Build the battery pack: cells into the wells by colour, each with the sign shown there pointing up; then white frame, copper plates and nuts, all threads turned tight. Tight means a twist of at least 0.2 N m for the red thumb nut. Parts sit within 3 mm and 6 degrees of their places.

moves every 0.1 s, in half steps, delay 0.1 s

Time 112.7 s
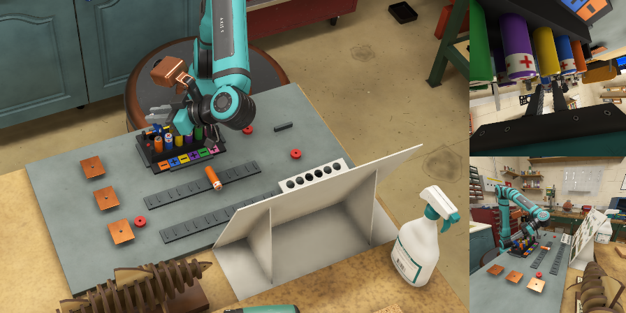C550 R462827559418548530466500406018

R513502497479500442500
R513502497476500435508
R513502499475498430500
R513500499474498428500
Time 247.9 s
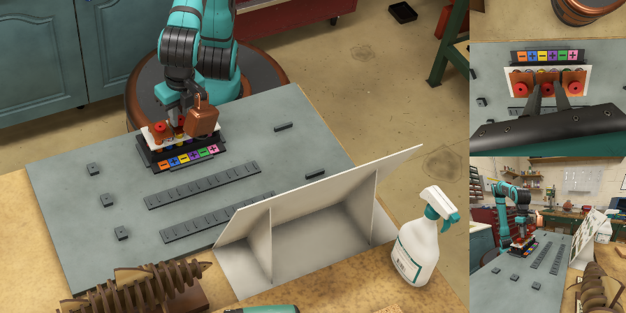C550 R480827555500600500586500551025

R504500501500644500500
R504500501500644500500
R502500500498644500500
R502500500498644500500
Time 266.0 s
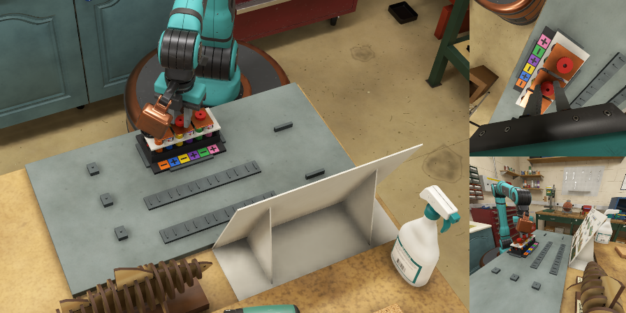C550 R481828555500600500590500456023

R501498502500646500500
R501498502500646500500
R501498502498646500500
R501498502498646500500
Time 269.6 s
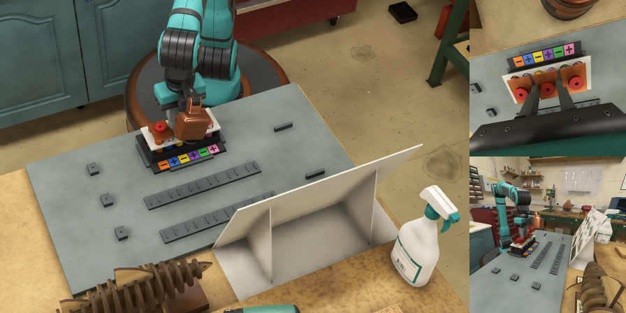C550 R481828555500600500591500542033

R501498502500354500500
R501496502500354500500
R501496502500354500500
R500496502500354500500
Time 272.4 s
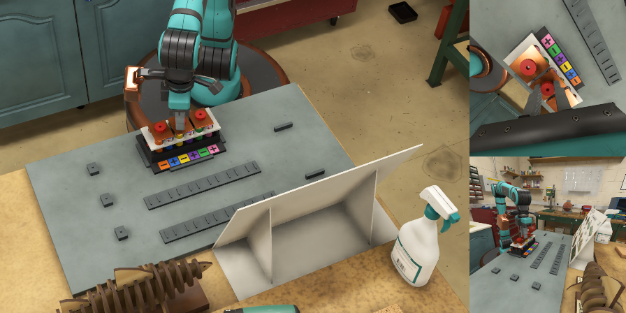C550 R481828555500600500490500401025

R501498502500648500500
R501498502500648500500
R501498502500646500500
R501498502500632500500
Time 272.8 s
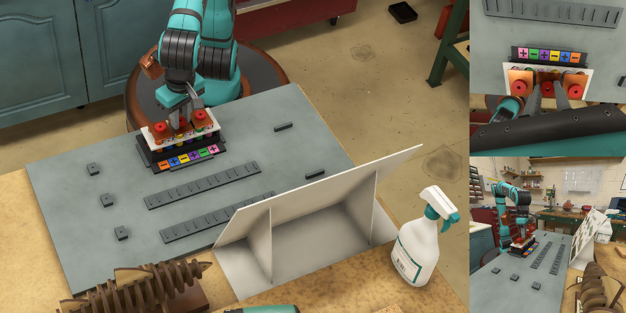C550 R481828555500600500420500440025

R501498502500592500500
hold
hold
hold
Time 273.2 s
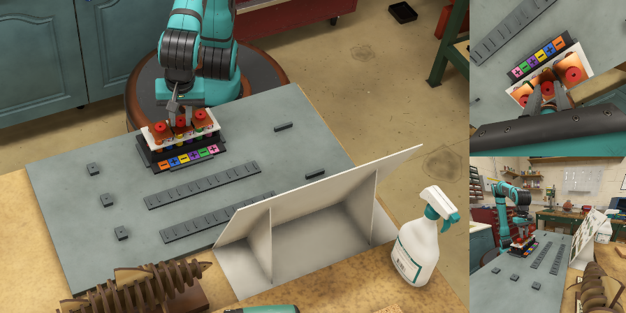C550 R481828555500600500400500494025

hold
R501498502498456500510
R501498502498412500508
R501498502500372500500
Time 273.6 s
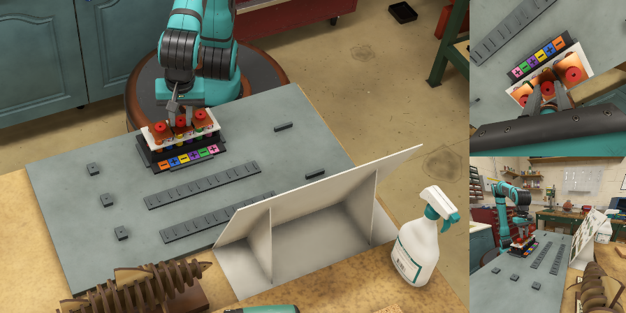C550 R481828555500600500401500486034

R500496502500360502500
R500496502500356502500
R501498502500354500500
R501498502500354500500
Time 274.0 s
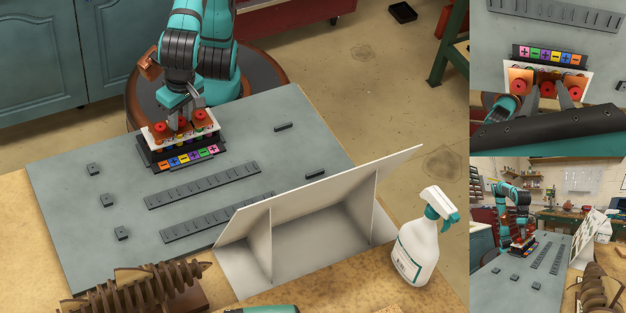C550 R481828555500600500439500421033

R501498502500354500500
R501498502498354500500
R501496502498354500500
R501496502498354500500
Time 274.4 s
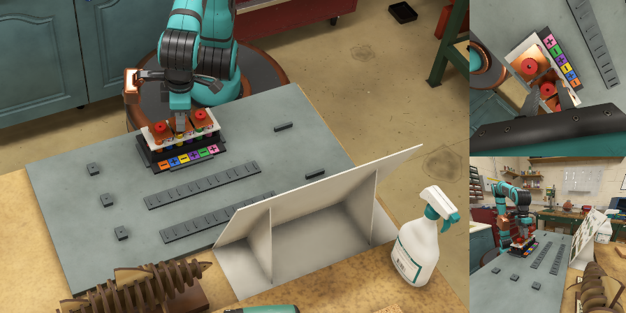C550 R481828555500600500516500401033

R500496502500354502500
R500498502500360502467
R501498502500422500500
R501498502498506500500
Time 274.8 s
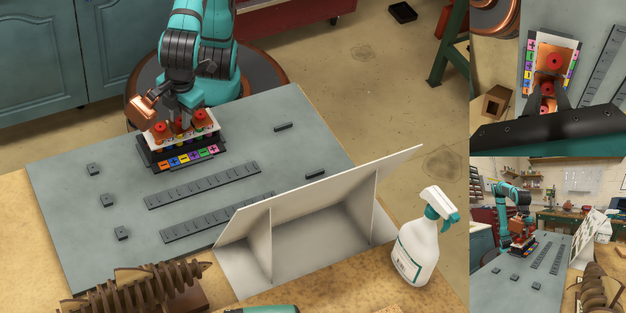C550 R481828555500600500582500442025

R501498502498580500500
R501498502498618500500
R501498502500628500500
R501498502500624500500
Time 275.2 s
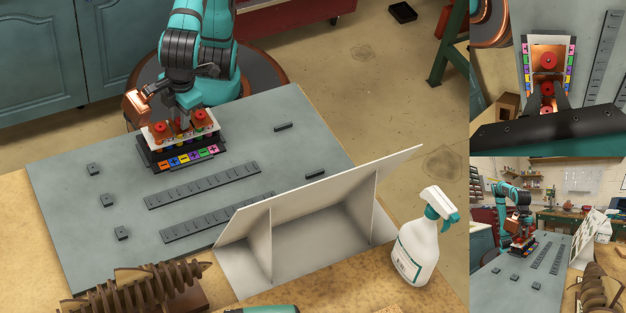C550 R481828555500600500556500417025

R501498502500612500500
R501498502500600500500
R501498502500586500500
R501498502500576500500
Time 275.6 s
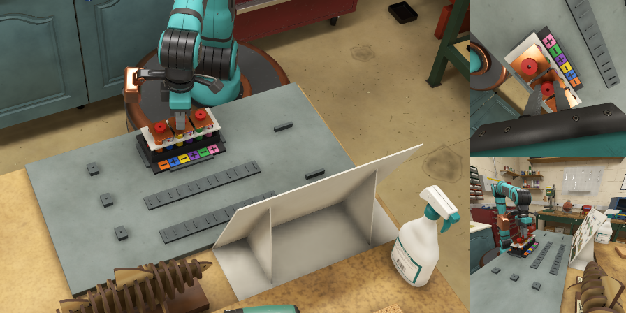C550 R481828555500600500498500400023

R501498502500558500500
R501498502500542500500
R500498502500532500500
R501498502500500500500
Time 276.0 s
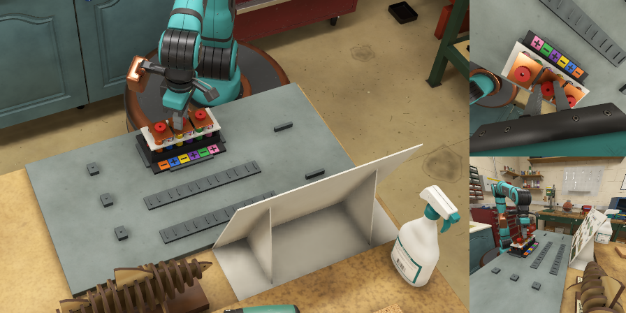C550 R481828555500600500468500405023

hold
hold
hold
hold
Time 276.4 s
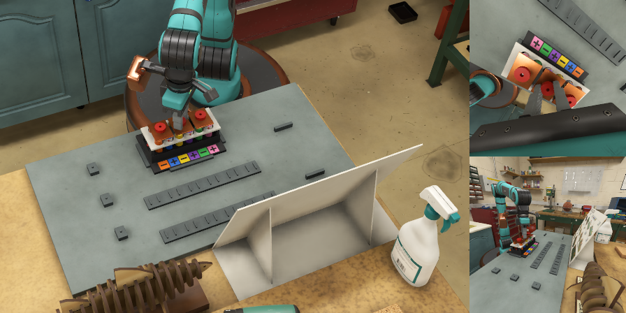C550 R481828555500600500468500405023

R501498502500496500510
hold
hold
hold
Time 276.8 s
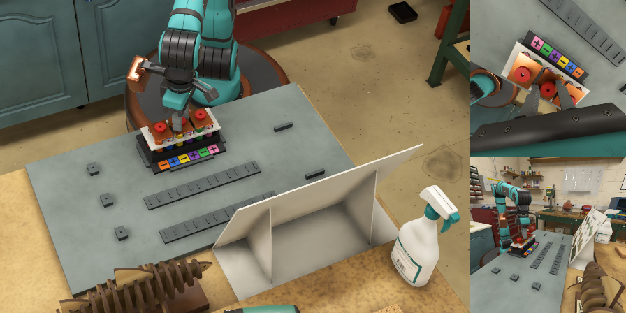C550 R481828555500600500469500405033

hold
hold
R500476502
R501456504
R508434510
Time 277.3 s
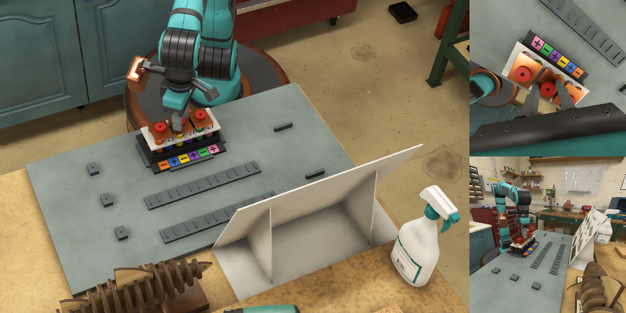C550 R481827555500600500470500405033

R522426520500496500540
R548424540500490500540
R572426560500484500540
R591426577498482500540
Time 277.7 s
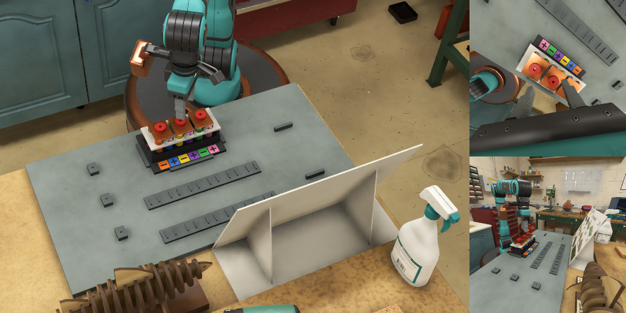C550 R485816558500600500472500404065

R597428583498480500537
R599430585500480500500
R596434582500480500500
R584442571500484500500
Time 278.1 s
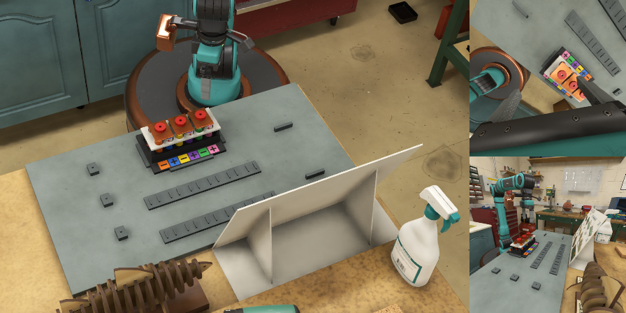C550 R500805571499600499483499401110

R565454557500486498500
R539470534
R519486517
hold
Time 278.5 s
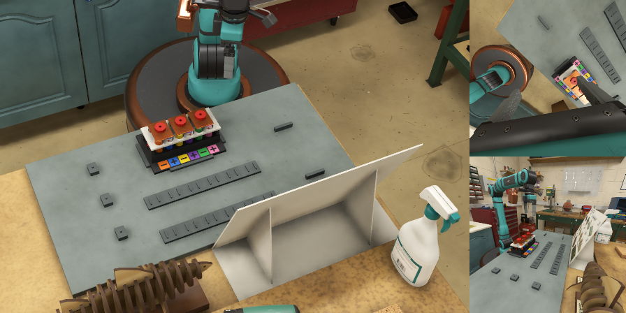C550 R510798579499600499490499400110

hold
hold
hold
hold
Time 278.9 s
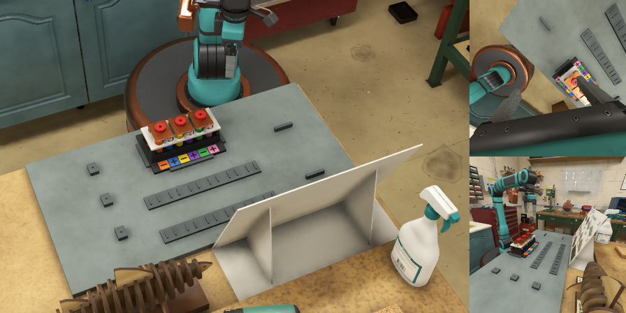C550 R511798580500600500491500400110

hold
hold
hold
hold
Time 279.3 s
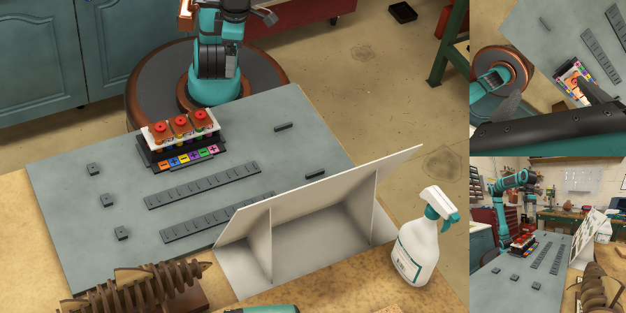C550 R511798580500600500491500400110

done
